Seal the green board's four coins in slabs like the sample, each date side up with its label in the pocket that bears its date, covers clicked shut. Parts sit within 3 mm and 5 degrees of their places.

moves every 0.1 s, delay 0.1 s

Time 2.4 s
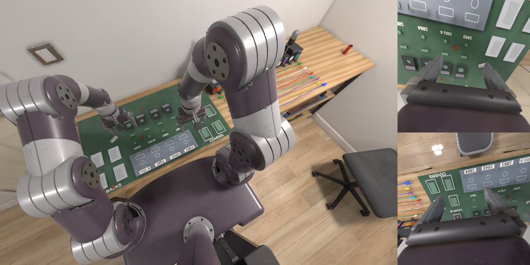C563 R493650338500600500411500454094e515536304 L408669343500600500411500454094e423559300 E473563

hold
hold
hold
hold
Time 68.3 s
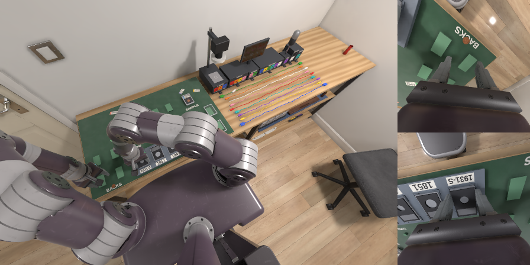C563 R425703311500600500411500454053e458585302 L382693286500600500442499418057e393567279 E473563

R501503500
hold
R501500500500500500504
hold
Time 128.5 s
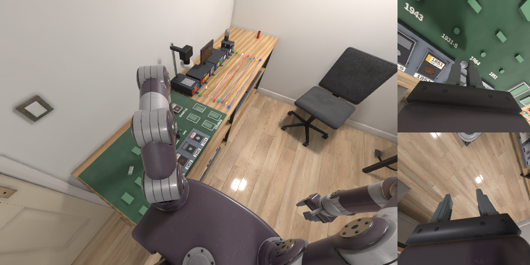C556 R620696275500600500449499586057e604571266 L468700365500600500525500597018e468574350 E531556

L531500493500537500500
L531501493500536500500
L530502494500535500500
L525504495500529500500
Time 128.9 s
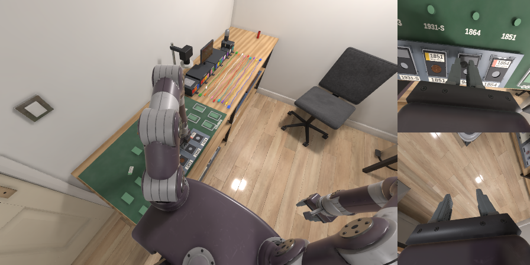C556 R619696275500600500449499586057e604571266 L480700363499600500568500573018e479574350 E531556

L520505496500523499500
Re501500500 L513506496500515499500e511506502
L507506497500508499500e506506502
Re502500501 L502504498e502504501
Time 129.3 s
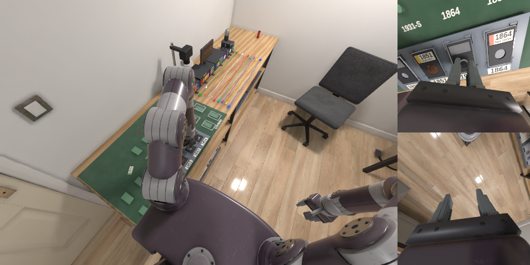C556 R619695275500600500449499586057e604570266 L486702362500600500584500554018e484576351 E531556

L500501499500501500500
hold
hold
hold
hold
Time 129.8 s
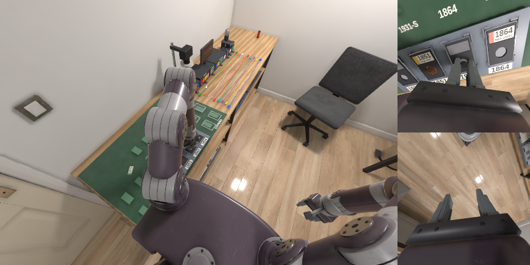C556 R619695275500600500449499586057e605570266 L486703362500600500585500553018e485576351 E531556

hold
L498500499
hold
hold
L500499500
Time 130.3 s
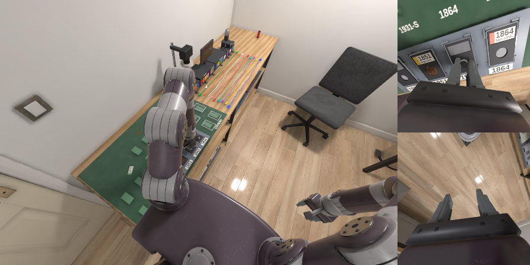C556 R619695275500600500449499586057e605570266 L486703362500600500585500553018e484577351 E531556

hold
hold
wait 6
L499502498500502500500
L499505498500503500500
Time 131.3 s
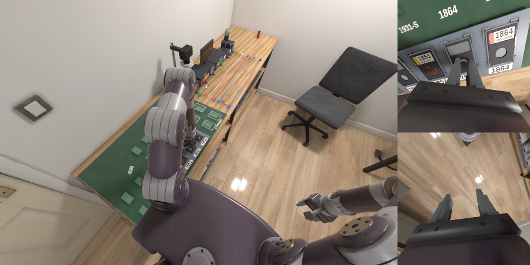C556 R619695275500600500449499586057e605570266 L486703362500600500585500552018e484577351 E531556

Re499500500 L500504499500503500500e501504507
L500502499e501503507
L500501499e501501504
L500500499501499500507
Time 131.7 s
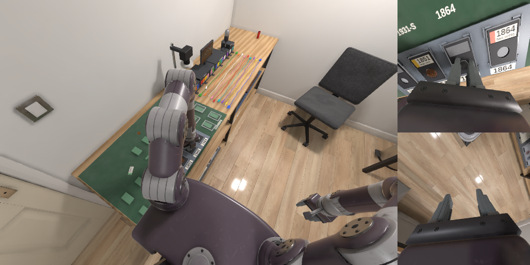C556 R619696275500600500449499586057e605571266 L486706362500600500587500550018e485579353 E531556

hold
L499499499500500500500
hold
hold
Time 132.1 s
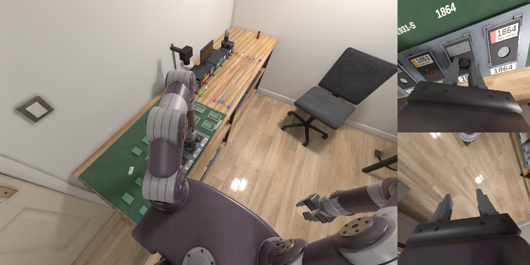C556 R619696275500600500449499586057e605572266 L486707362500600500587500550025e485580352 E531556

hold
L500495500
L498490500500499500500
L491487502500495500500
L482486505500489499512e483488495
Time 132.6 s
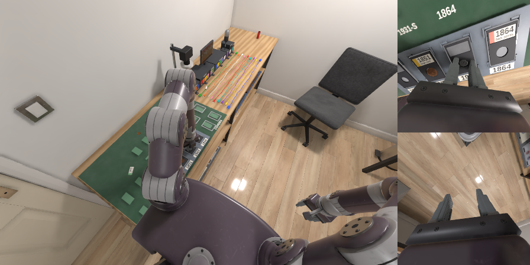C556 R619696275500600500449499586057e605572266 L485704362500600500586500551025e483576352 E531556

L469490509500480499500e473493496
L457495515500473500500e465498500
L449498518500469500500
L445500519500466500500
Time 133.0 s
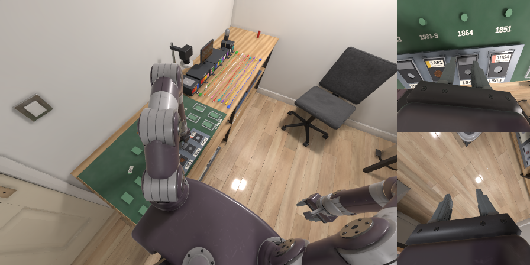C556 R620695275500600501449499586057e604570266 L467699369501600500559499581037e468574351 E531556

L443500518500464501500
L442499519500463501500
L443501519500464501500
L443503518500464501500
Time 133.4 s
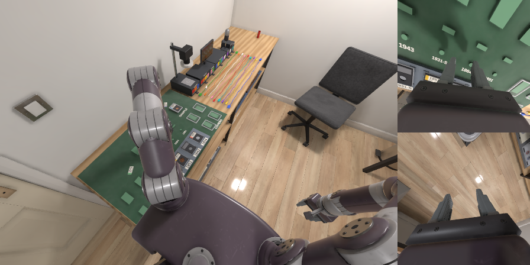C556 R620695275500600501449499586057e604570266 L446699376501600500515500599037e451578351 E531556

L442505519500464501500
L443506519500464501500
L443506519500464501500
L445506518500465501500
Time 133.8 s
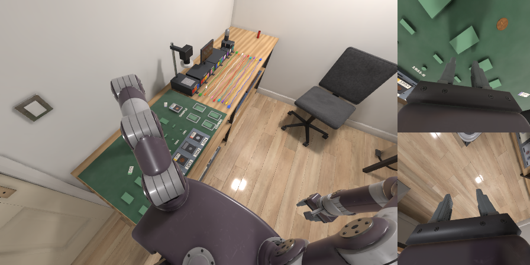C556 R620695275500600500449499586057e605570266 L418702386501600500454501589037e438588350 E531556

L454506515500471501500
L464506511500477501500
L476506507501485502500
L487506504501491502500
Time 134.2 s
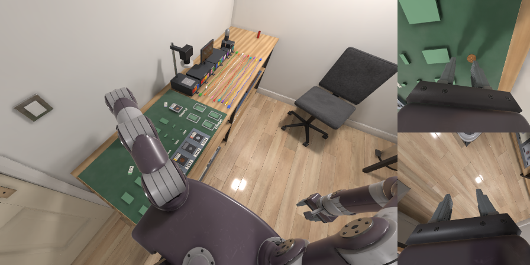C556 R620695275500600500449499586057e605570266 L403705391501600500427501569037e430600350 E531556

L494503501
hold
L500499499500500500500
hold
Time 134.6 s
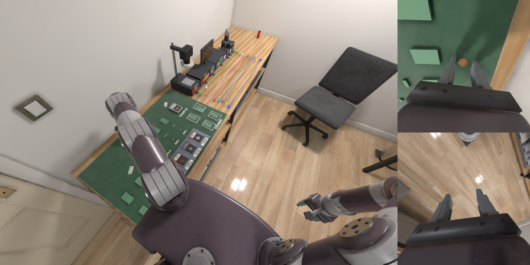C556 R620695275500600500449499586057e605570266 L400706392500600500424500565037e430602350 E531556

hold
hold
hold
L501498499
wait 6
L502504499
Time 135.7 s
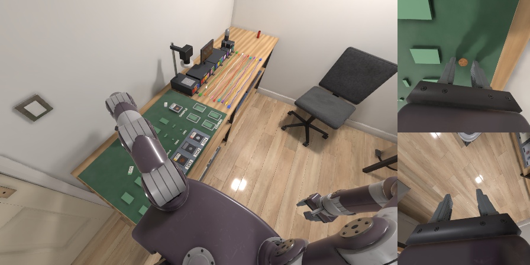C556 R620695275500600500449500586057e605570266 L401706392500600500424500565037e430602350 E531556

L503508499
L502508499
L500505499
L500502499
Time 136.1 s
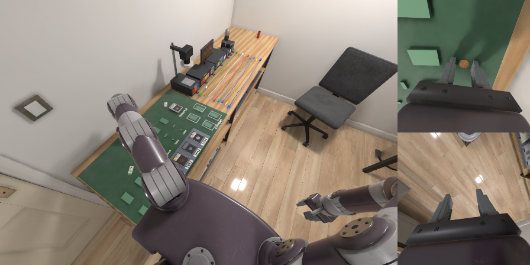C556 R620695275500600500449500586057e605570266 L401710392500600500424500565037e430605350 E531556

hold
L500501498500500500497
hold
L500501499500500500497
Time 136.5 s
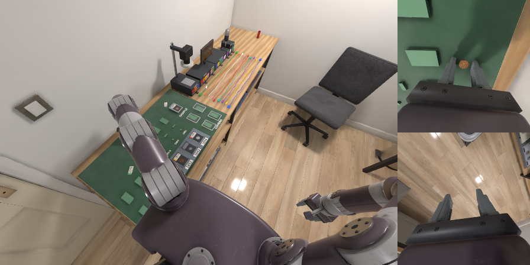C556 R620695275500600500449499586057e604570266 L401710393500600500424500565034e430605350 E531556

hold
L500501499500501500497
hold
L501501498500500500497
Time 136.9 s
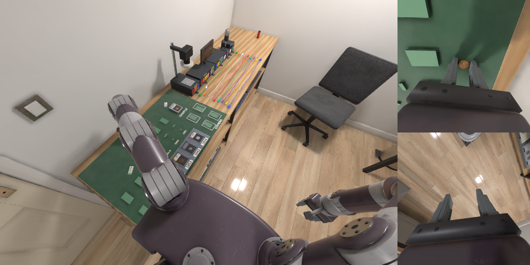C556 R620695276500600500449499586057e605570266 L401710393500600500424500565028e430605351 E531556

hold
L500501498500500500497
hold
L500501499500500500497
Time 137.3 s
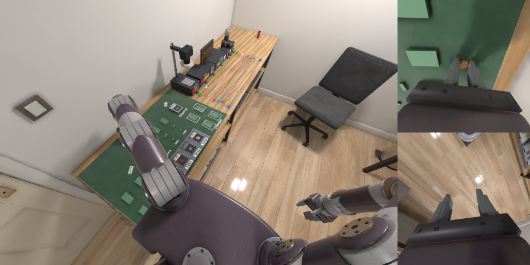C556 R620695275500600500449499586057e604570266 L401710393500600500424500565022e430605350 E531556

hold
hold
hold
L500496499
L502491498500499500500
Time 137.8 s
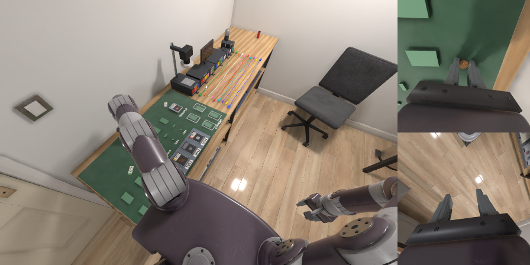C556 R620695275500600500449500586057e605570266 L401709392500600500424500565022e430605350 E531556

L510486497501495500500
L521484496501491500500
R501500498500500500500 L535482495500485500500
R501500499 L547483494499479500500
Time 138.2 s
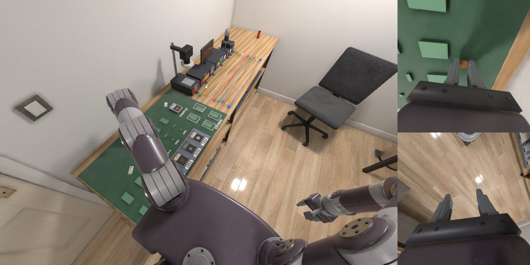C556 R620695275500600500449500586057e605570266 L410703391500600501416500554022e435594351 E531556

L557486493500474500500
L562490492500472499500
L563494491500472499500
L563498491500471499500
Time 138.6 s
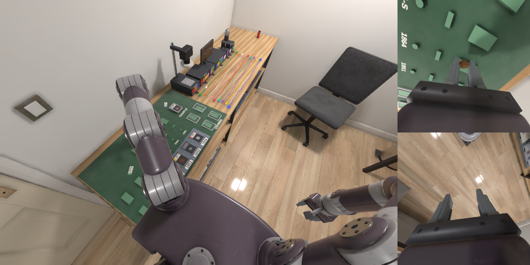C556 R620695275500600500449500586057e604570266 L439699388499600501401499510022e449582353 E531556

L564499491500471499500
L564499491500471499500
L564499491500471499500
L564500491500471498500
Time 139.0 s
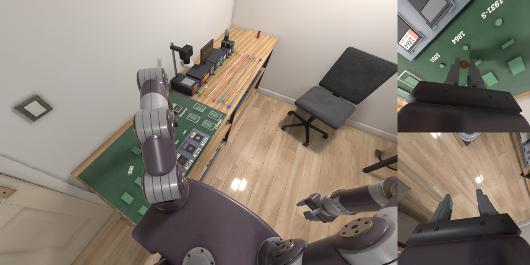C556 R620695275500600500449500586057e604570266 L467699384499600500406499466022e468578354 E531556

L564501492500471498500
L561502492500473499500
L551504493500477499500
L540506494500482499500
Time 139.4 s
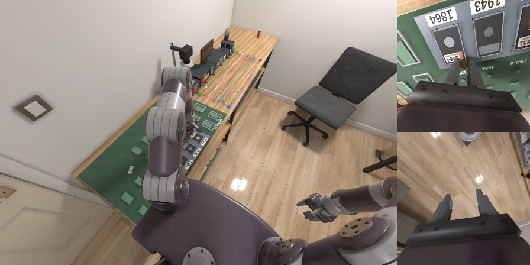C556 R619695275500600500449500586057e604570266 L489700381499600500423499436022e485579354 E531556

L527506496500487499500
L516506498500493499500
L507504499500497499500
hold
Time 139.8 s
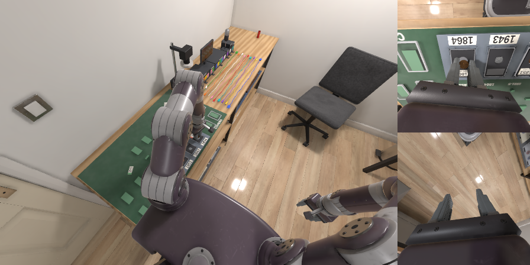C556 R619695275500600500449500586057e604570266 L497703380499600500432499427022e491581353 E531556

hold
hold
hold
hold
L499499500
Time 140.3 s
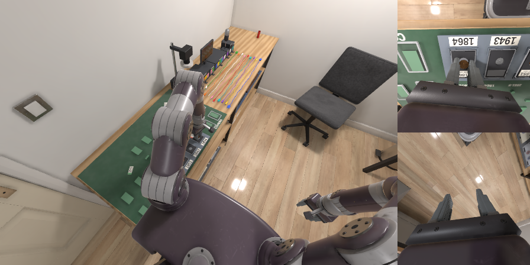C556 R620695275500600500449500586057e604570266 L497703380499600500432500426022e491581353 E531556

hold
hold
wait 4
L500503499500501499500
L500506499
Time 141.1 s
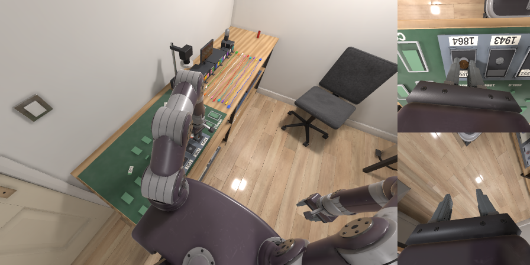C556 R620695275500600500449500586057e604570266 L497703381500600500432500427022e491582354 E531556

L499505499500501500500
L499503498
hold
L500499499500500500507
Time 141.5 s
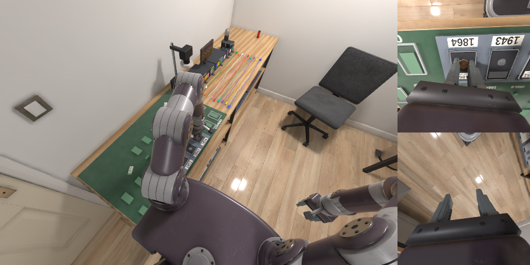C556 R620695275500600500449500586057e604570266 L497705380500600500431500428022e491583354 E531556

hold
hold
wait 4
L500494499
L500488499
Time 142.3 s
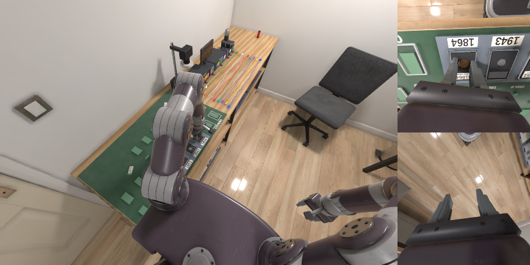C556 R620695275500600500449500586057e604570266 L497705380500600500431500428029e491582354 E531556

L499485499
L499484500
L499489499
hold
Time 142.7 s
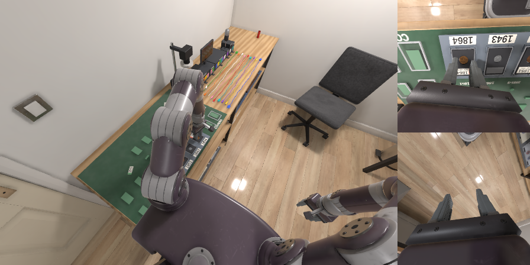C556 R620695275500600500449500586057e604570266 L497699381500600500431500428029e490577352 E531556

hold
hold
B503500500
B510500500
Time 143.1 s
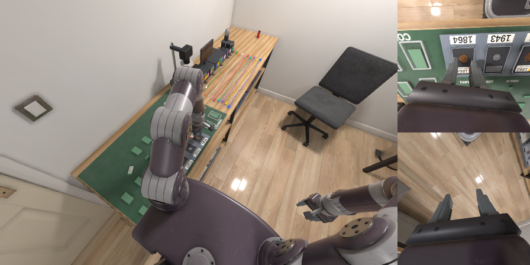C556 R620695276500600500449500586057e604570266 L498698381500600500431500428029e491577352 E531556

B519500501
B529500501
L502501502500500500500 B538500502
L501501502 B546500502
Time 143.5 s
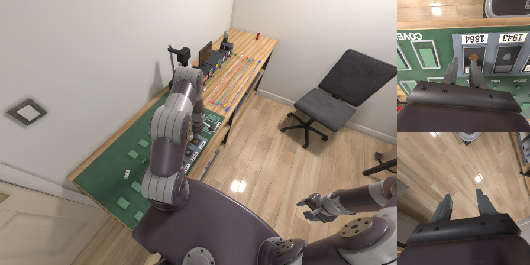C556 R620695276500600501449500586057e605570267 L498698381500600500431500428029e491577353 E532556

B552500502
B556501502
B559501502
B560500502
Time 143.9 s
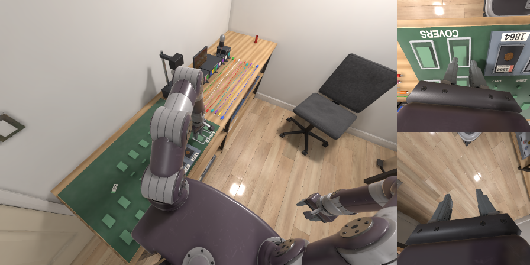C556 R620695276500600500449500586057e603570263 L497699381500600500431500428029e489578349 E531556

B560500503
B558500503
B553500502
B547500501
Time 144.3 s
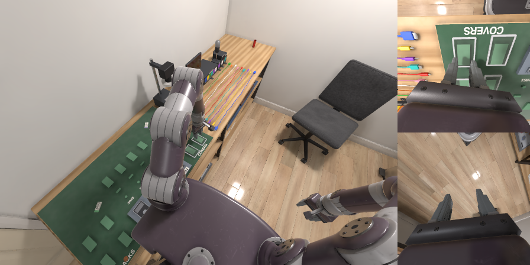C556 R619695275500600500449500586057e602570263 L497699380500600500431500428029e488577349 E531556

B540501501
B532501502
B522500501
B512500500
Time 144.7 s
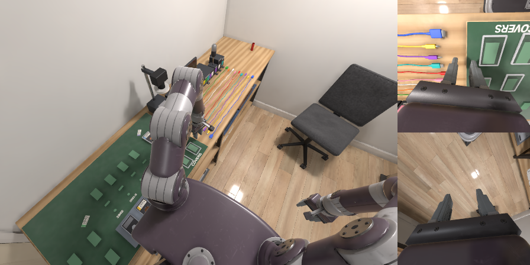C556 R619695274500600500449500586057e603570264 L497699379500600500431500428029e490577350 E531556

hold
hold
hold
hold
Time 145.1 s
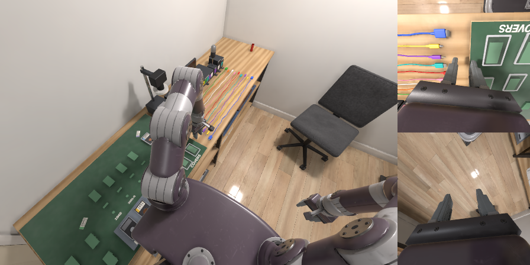C556 R620695276500600500449500586057e604570266 L497698381500600500431500428029e491577353 E532556

hold
L490501501500502500500
L477501501500505500505
L464501502500508500500
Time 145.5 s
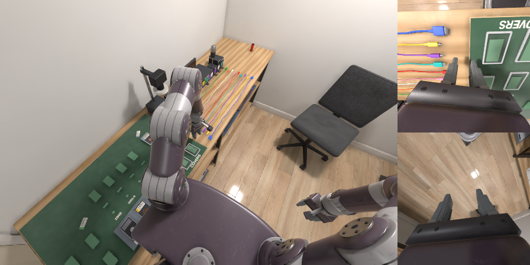C556 R619695275500600500449500586057e604570266 L492699381500600500428500430034e487578353 E531556

L452501504500510500500
R499499499 L443500506500512500500
L438500507500513501500
L436499506500513501500
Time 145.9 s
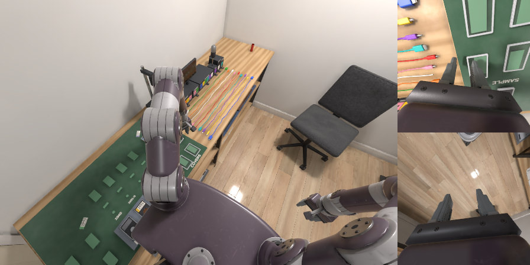C556 R620695275500600500449500586057e604570266 L466700384501600499416500446034e470579354 E531556

L435499506500514501500
L435501506501514501500
L435503506500514501500
L435505506500514501500
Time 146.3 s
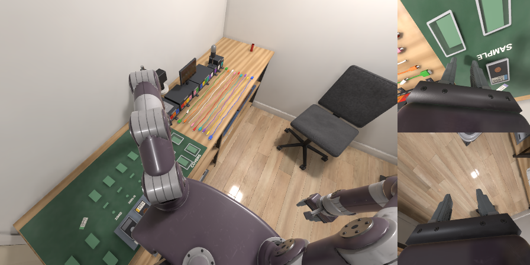C556 R620695275500600500449500586057e604570266 L441700387501600499407501463034e452583353 E531556

L436506506500514501500
L437505506500513501500
L439505506501513502500
L448506504501511502500
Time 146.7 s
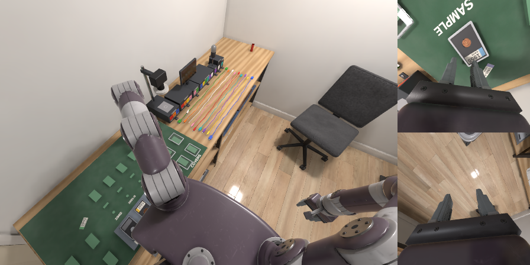C556 R620695275500600500449500586057e605570266 L414703390501600500402501483034e436593351 E531556

L460506503500509501500
L473505502500506501500
L485505501501503501500
L494502500
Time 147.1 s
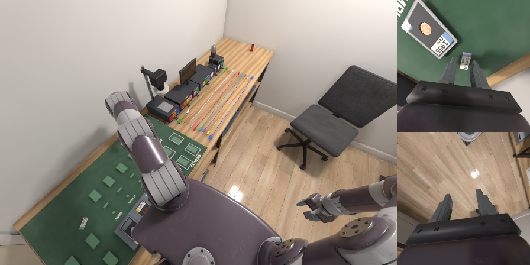C556 R620695275500600500449500586057e605570266 L401707391501600500400501492034e430601349 E531556

L498499499
hold
hold
hold
hold
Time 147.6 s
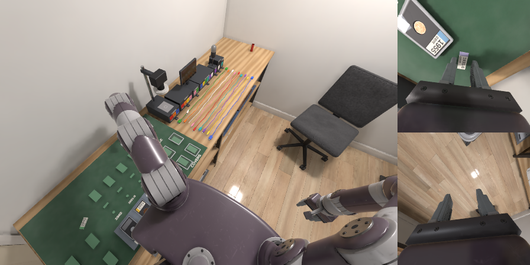C556 R620695275500600500449500586057e605570266 L400707391500600500400500492034e430602349 E531556

L501499499
hold
L501498498
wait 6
L501503499500500498493
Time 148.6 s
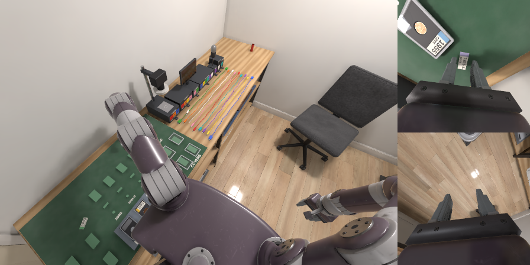C556 R620695275500600500449500586057e605570266 L401706391500600500400500492034e430601349 E531556

L502508499500500497500
L502508499
L500505500
L500503499
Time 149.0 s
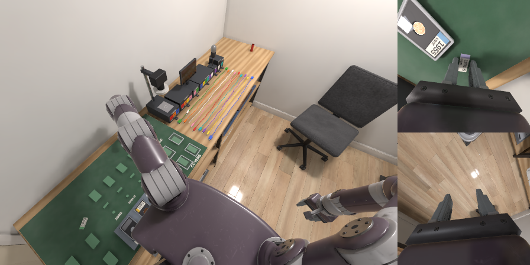C556 R620695275500600500449500586057e605570266 L401710391503600500400503492027e429605349 E531556

hold
L503503499500498499500
L506503500500495499500
L510503501500485499500
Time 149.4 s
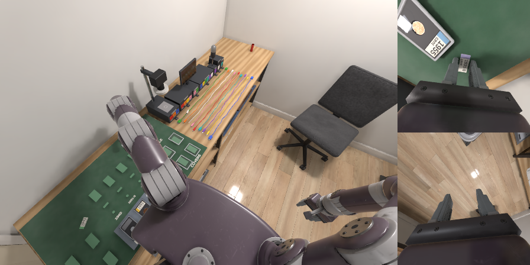C556 R620695276500600500449500586057e605570266 L401710392502600500401502489028e430605350 E531556

L513503502500474499500
L515503503500467499500
L515503503500466499500
L510502503501474499500
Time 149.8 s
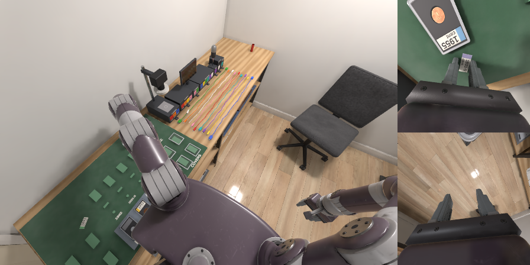C556 R620695276500600500449500586057e604570266 L405710393501600501412502452027e432604351 E531556

L505502502501484499500
L502500500501492499500
L501497499500497499507
L499492498499499501500
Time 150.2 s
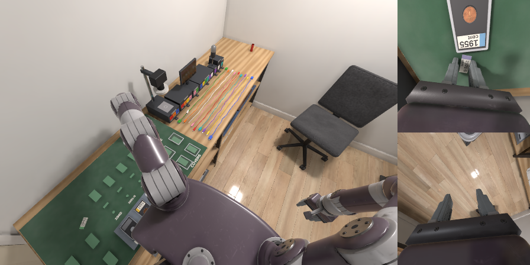C556 R620695275500600500449500586057e605570266 L408709394502600501425502434028e433603351 E531556

L497489497499500502500
L498492496499500501500
hold
hold
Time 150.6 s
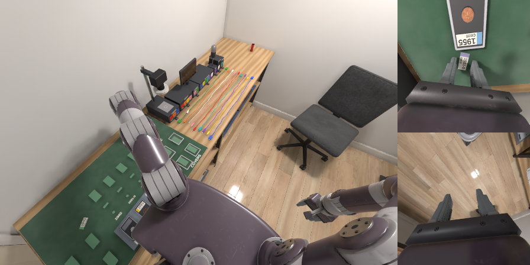C556 R620695275500600500449500586057e604570266 L407707393500600500425500434034e433600351 E531556

hold
hold
hold
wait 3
L501503500501501499493
